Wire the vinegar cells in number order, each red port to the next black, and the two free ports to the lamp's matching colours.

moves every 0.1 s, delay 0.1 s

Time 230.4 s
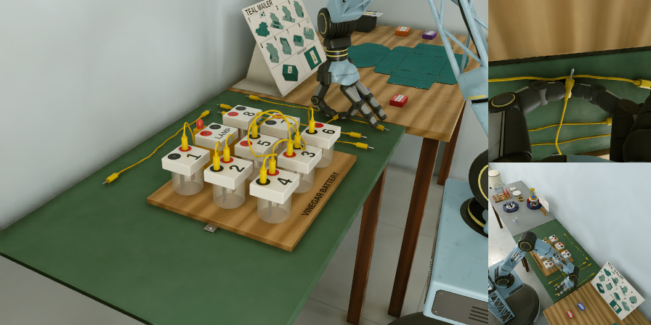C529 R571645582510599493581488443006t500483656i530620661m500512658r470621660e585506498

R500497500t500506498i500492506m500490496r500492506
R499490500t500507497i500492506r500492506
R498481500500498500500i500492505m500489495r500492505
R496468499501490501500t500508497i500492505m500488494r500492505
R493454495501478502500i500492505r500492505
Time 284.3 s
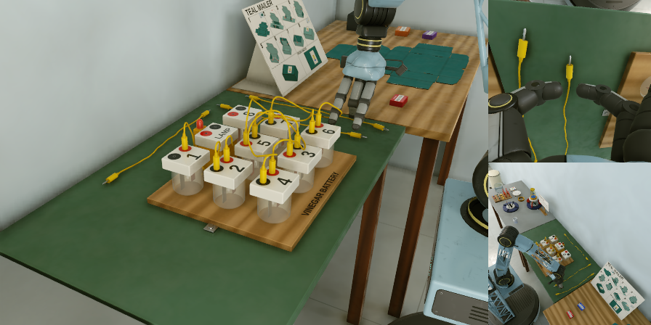C529 R578632554494599489453487413019t500478658i530625657m500520660r470625656e601492473

hold
Rr500499501
hold
R500503500
R500511499
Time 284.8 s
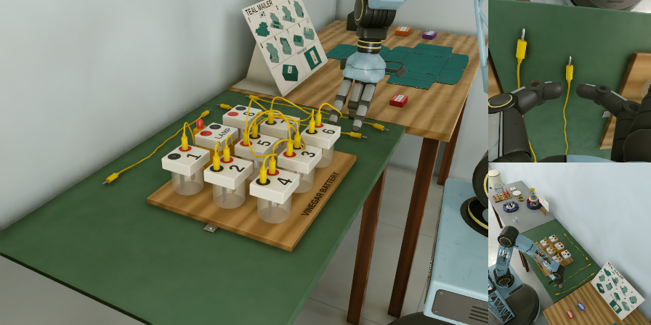C529 R578633554494599489453488412019t500478657i530625657m500520660r470625657e600492473

R500520498
R499525497
R499525496
R500520497r500498502
R500514499r500497503
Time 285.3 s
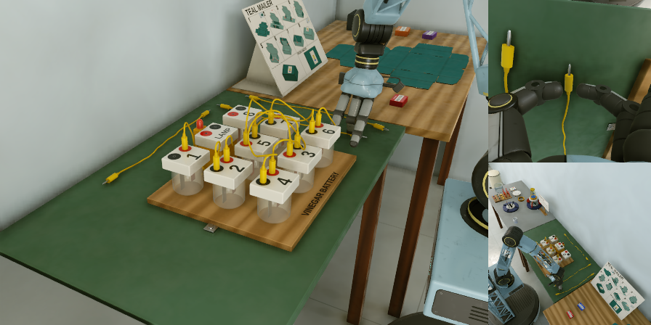C529 R577644552494599489453487412019t500478657i530625657m500520660r470627654e595494478

Rr500496504
Rr500494506
Rr500493506
Rt500499501r500493506
Rt500502501m500498500r500496504
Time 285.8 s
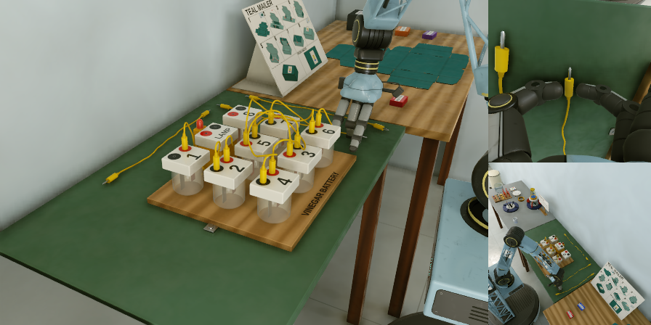C529 R577645552494599489453487413018t500478657i530625657m500520660r470627655e595495479

Rt500504501m500495500r500498502
Rr500498502
Rt500504500m500495500r500497503
Rt500504500m500495500
Rm500495500
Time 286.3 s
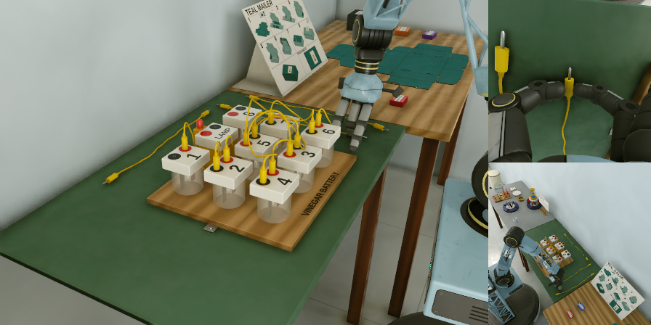C529 R577645552494599489453487413008t500483658i530625657m500514660r470627655e595495479

Rt500499500m500499500
Rt500502499i500498501m500495498r500496504
Ri500496503m500494497r500494506
R500499500i500496504r500493507
R500493501t500503499i500493505r500492507
R500483502i500493505
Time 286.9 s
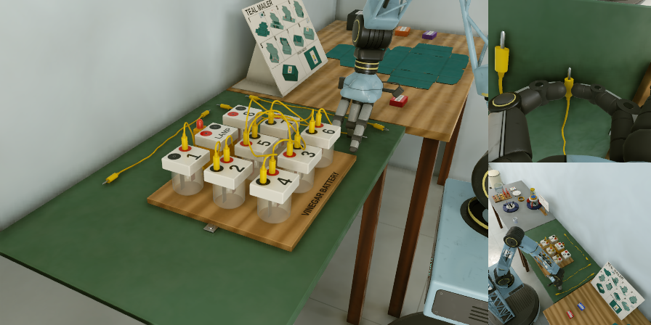C529 R577645552494599489453487413006t500483658i530621660m500512660r470625657e595495479

R497471505501501500500i500494504m500495498
R490458508500504500500t500504498i500496503m500494497r500497502
R484448510500507499500i500496503m500493497r500499501
R480444511500508499500t500505497i500495504m500492496e510494481
R479443511500508500500t500506497i500494504r500501499
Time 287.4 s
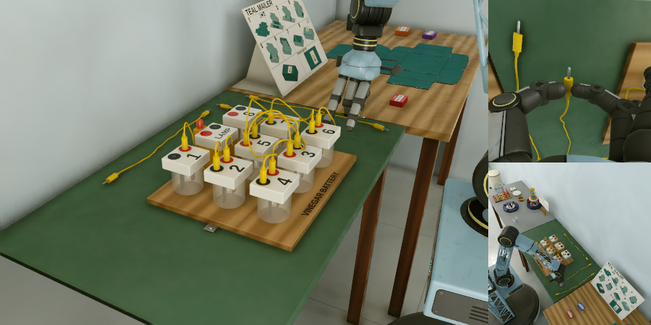C529 R573625556494599490447488416005t500483658i530612666m500512660r470614666e602491470

R478443511500508500500i500494504m500491495r500499500
R479443512500508500500t500507497i500494503m500490495r500498501
R479442512499508500500t500507496i500495503m500489494r500495503
R479444510499512500500t500508496i500495503m500488494r500492505
R479448504501519501500i500495503m500487493r500492505
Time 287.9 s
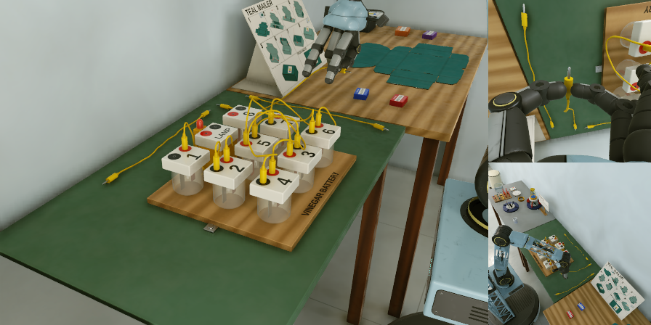C529 R563598561493599491437488424005t500483658i530604671m500512660r470613666e606489466

R481457496502525501500t500509495i500495503r500492505
R486471489503529502500i500495502m500486492r500492504
R489485486503531501500
R492492483503531501500i500496502r500494503
R493495483504529501500r500495502
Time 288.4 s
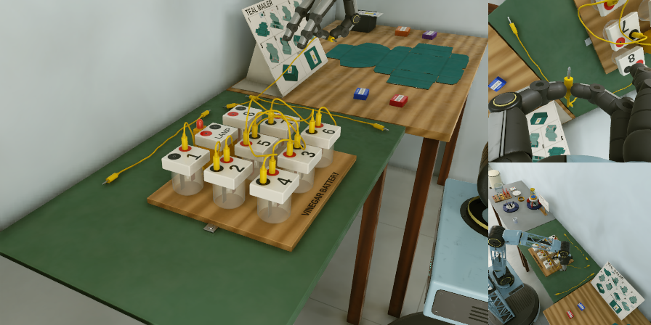C529 R554579558489599501407490464005t500483658i530597675m500511660r470600674e616487457

R494497483504528500500
R494498483503528499500
R494500483503529499500
R495500482503529499500
R495500482503529498500
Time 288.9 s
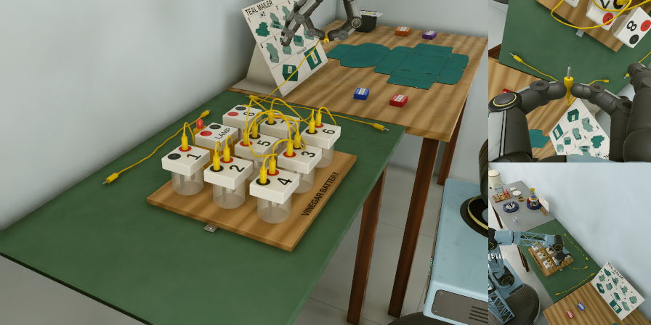C529 R551578549493599512401491515005t500483658i530595676m500511660r470595676e626486451

R494500483503528498500
R494501482503529498500
R495500482502530497500
R494500482502531496500
R493500481502533496500
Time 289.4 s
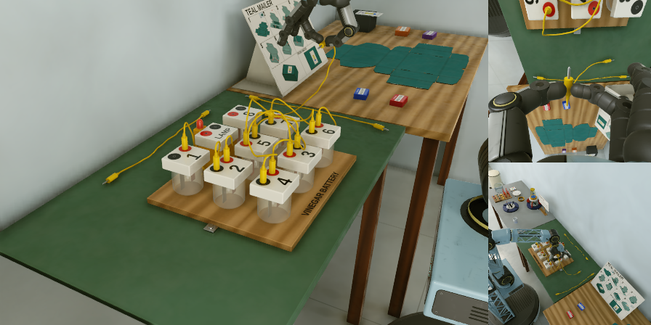C529 R549578540506598518422493562005t500483658i530595676m500511660r470595676e626486450

R494500480501535496500
R494501479501537495500
R494504478500538494500
R496506477500539494500
R500511477499538494500
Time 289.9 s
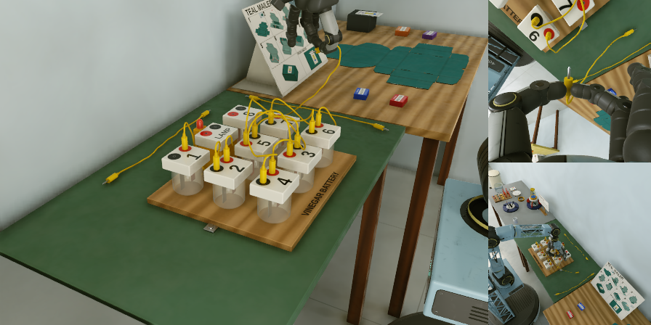C529 R546579530523597513469495595005t500483658i530595676m500511660r470595676e619486451

R508522477498536493500
R516533477497532491500
R524543479497525491500
R528548482497518492500
R530550484497514493500
